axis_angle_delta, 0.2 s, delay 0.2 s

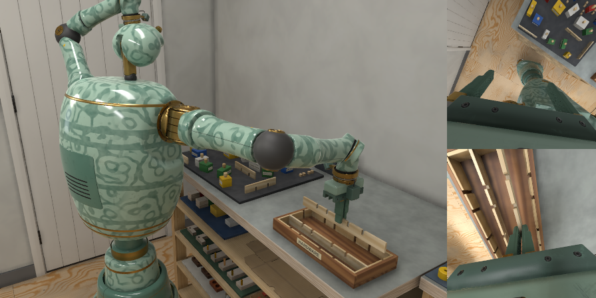R 300 -614 90, -1 0 -100, 95 -33 0, 5. L 286 239 485, 10 0 -100, 1 -100 0, 110. Base. Camera -697 -1019 680, 72 61 -34, 64 -76 -1

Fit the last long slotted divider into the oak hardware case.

right position: 0.1 0.1 -0.7; rotation: -0.68 0.01 0.73 0.5; gripper: 0.0
left position: 0.1 0.1 0.0
base: 0.0 0.0 0.0
